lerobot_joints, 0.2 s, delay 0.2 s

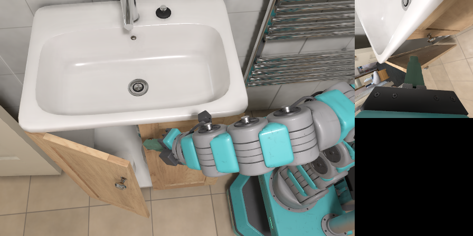R joints -21 -1 4 21 -45 25 -27, 551 -47 706, 56 -41 -72, -54 48 -69, 0. Torso joints 145. Camera 517 259 1420, -5 -46 -89, -99 10 1
{"j1.pos": -21.1, "j2.pos": -1.4, "j3.pos": 3.8, "j4.pos": 21.4, "j5.pos": -44.8, "j6.pos": 24.7, "j7.pos": -26.9, "grip.pos": 0, "t1.pos": 144.9}

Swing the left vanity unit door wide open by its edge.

{"j1.pos": -24.0, "j2.pos": -0.1, "j3.pos": 8.0, "j4.pos": 18.6, "j5.pos": -47.4, "j6.pos": 24.3, "j7.pos": -43.5, "grip.pos": 1, "t1.pos": 144.9}
